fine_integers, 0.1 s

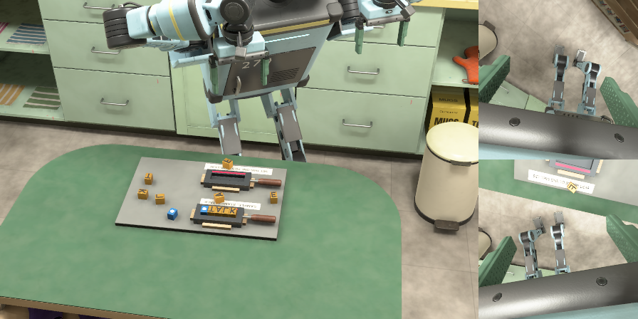R 463 -209 261, 0 0 -100, -1 -100 0, 109. L 384 199 246, 0 0 -100, 0 -100 0, 110. Camera 1794 -602 1181, -74 21 -64, 29 96 -2
46297,-20884,26108,-31411,219,-30,10947,38428,19860,24634,31409,26,4,11000

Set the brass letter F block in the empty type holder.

46340,-21304,24040,-31328,2386,-21,7299,38416,19861,24634,31410,32,5,11000
